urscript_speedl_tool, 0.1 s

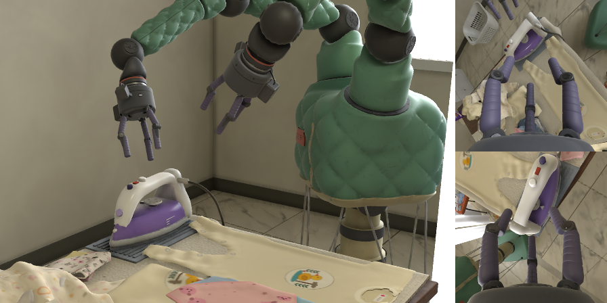R -182 407 1527, 21 81 -54, -92 -2 -38, 67. L -14 299 1395, -46 80 40, 76 11 64, 62. Camera 585, 0 26 97, 100 -1 0

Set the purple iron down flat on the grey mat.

speedl(in_tool([-0.001, 0.001, -0.112, 0.00, 0.01, 0.03]), a=5) # right
rq_move(86) # right
speedl(in_tool([0.000, 0.000, 0.000, 0.00, 0.00, 0.00]), a=5) # left
rq_move(99) # left
